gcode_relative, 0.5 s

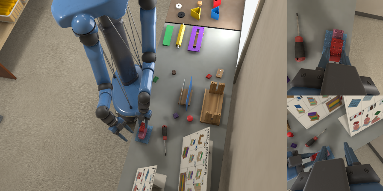R 626 -354 229, 65 22 -73, 33 -94 1, 50. L 577 -230 95, 31 -38 -87, -77 -63 0, 31. Base. Camera 1210 -407 1779, -43 16 -89, 57 81 -13

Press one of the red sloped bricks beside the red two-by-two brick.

T1 G91 G1 X-0.1 Y-0.3 Z0.4
T2 G91 G1 X1.3 Y0.0 Z18.1 A-1.4 B-1.4 C0.0 S42.2
M100 (base) 0.2 -0.3 0.0
